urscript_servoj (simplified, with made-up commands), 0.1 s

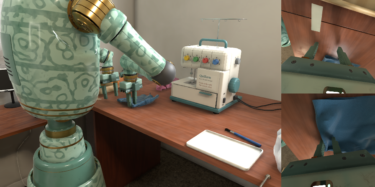R joints 56 15 -86 103 83 -112 23, 356 -9 15, 5 -1 -100, 98 17 5, 24. L joints 62 48 -95 125 75 -83 26, 321 144 23, 2 -16 -99, 98 17 0, 62. Torso joints 317. Base. Camera -243 -908 416, 56 77 -31, 81 -59 0
right: servoj([0.9809, 0.2624, -1.4945, 1.8027, 1.4478, -1.9632, 0.3955])
right: rq_move(199)
left: servoj([1.0810, 0.8324, -1.6519, 2.1865, 1.3167, -1.4510, 0.4575])
left: rq_move(110)
set_torso([0.317])
set_base([0.000, 0.000, 0.0000])

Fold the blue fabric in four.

right: servoj([0.9821, 0.2592, -1.4918, 1.7927, 1.4478, -1.9596, 0.3869])
right: rq_move(208)
